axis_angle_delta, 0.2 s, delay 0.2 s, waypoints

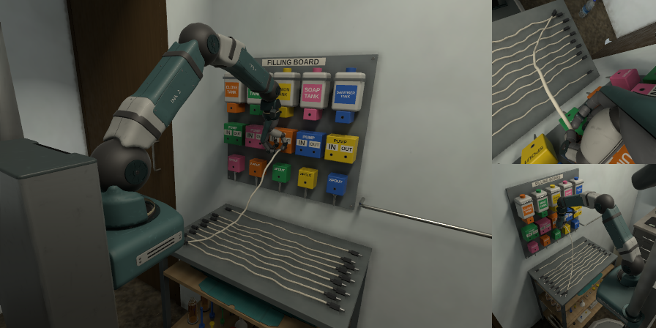R 681 -74 348, 33 -60 -73, 1 77 -64, 0, tips 19 34 107, 19 53 106, 7 43 72. Base. Camera -251 -489 591, 82 50 -28, 53 -85 3

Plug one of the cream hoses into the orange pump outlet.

position: 0.2 0.0 -0.1; rotation: 0.48 -0.66 0.57 0.3; gripper: 0.6; thumb: -0.2 -0.3 0.0; index: -0.1 1.0 0.2; middle: 0.0 0.0 0.2
base: 0.1 0.0 0.0
